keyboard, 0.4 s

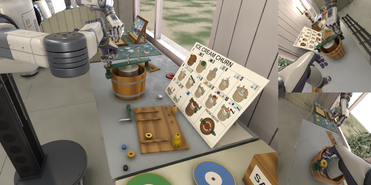R -159 374 862, 0 100 0, 23 0 97, 19, tips 11 30 124, 24 63 125, 6 66 125, -10 40 59, -21 41 54. L -147 329 1126, 0 100 0, -61 0 80, 35, tips 15 -22 125, 24 -72 126, 6 -71 125, -10 -40 66, -21 -39 60. Base. Camera 1341, 0 53 85, 100 0 0

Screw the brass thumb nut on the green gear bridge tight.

R> e1 x16 thumb 2 8 -4 index 0 -4 -1 middle -1 -4 -2 ring 0 1 -2 little -1 1 -2 L> x1
